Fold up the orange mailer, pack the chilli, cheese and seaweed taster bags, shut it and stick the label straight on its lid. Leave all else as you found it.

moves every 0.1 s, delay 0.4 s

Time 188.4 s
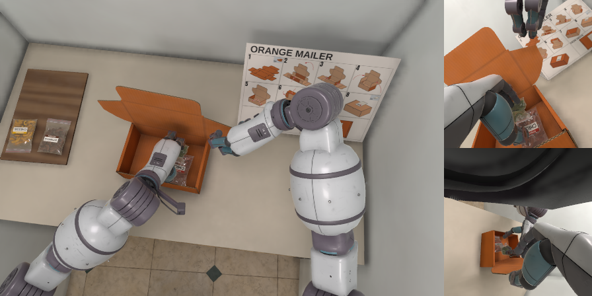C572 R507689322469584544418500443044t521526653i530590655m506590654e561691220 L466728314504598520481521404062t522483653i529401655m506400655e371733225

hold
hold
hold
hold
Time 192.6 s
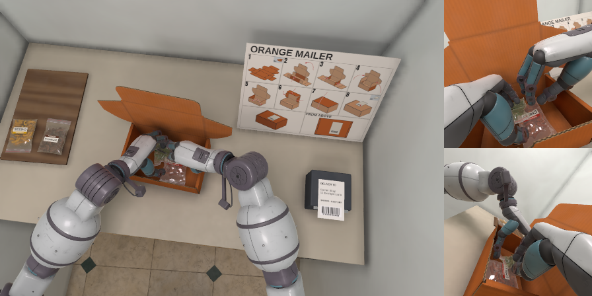C572 R468731317460589522418455535003t522545654i530569655m506569655e548731199 L455742319536593506484513402062t522483653i529401654m506401654e360742212

Rt503530487i499480491m501490495
Rt503521492i499485494m500494498
Rt502511495i500491496m500499499
Rt501504498i501496498m500501501
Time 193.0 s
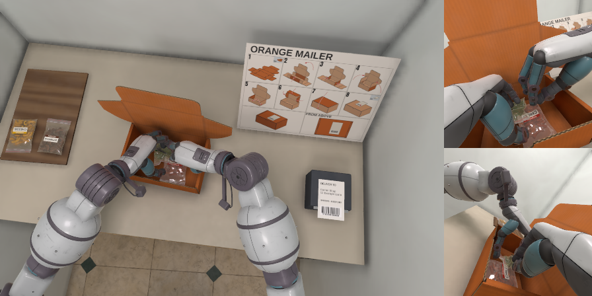C572 R468731317460589523418455535000t521551653i530565655m506565654e548732198 L455742319536593506484513402062t522483653i530401654m506400655e360741212

Rt501499499i501499499m500503501
Ri501499500 Lm501500499
Rm500501501
hold
Li500500501
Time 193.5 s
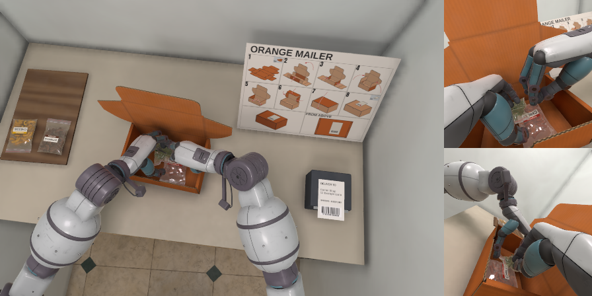C572 R468731317460589523418455535000t520552652i530565655m506562653e548732198 L455742319536593506484513402062t522483653i530401654m505401655e360741212

Lm500501500
hold
hold
Rt501502500i499498499 Li500500499m499501500
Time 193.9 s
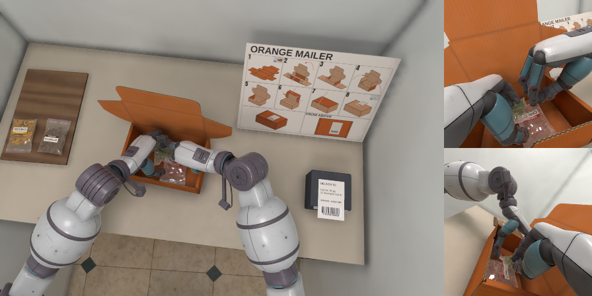C572 R468731317460589523418455535000t521550652i531565655m506564654e548732198 L455742319536593506484513402062t522483653i530401654m506400654e360741212

Rt501503500
hold
Li500499500
hold
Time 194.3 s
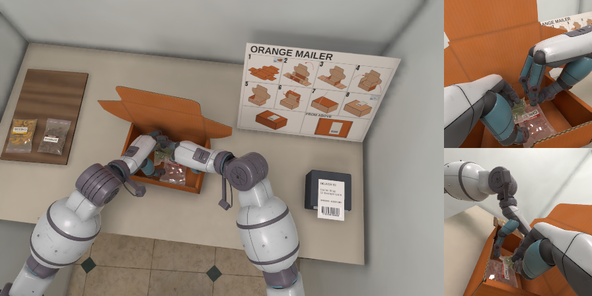C572 R468731317460589523418455535000t521550652i531565655m506564654e548732198 L455742319536593506484513402062t522483653i530401655m506401654e360741212

hold
R493503502 L500500502i500499500
R487505503 L499500503
R484506504
R485506504 Lm501500500
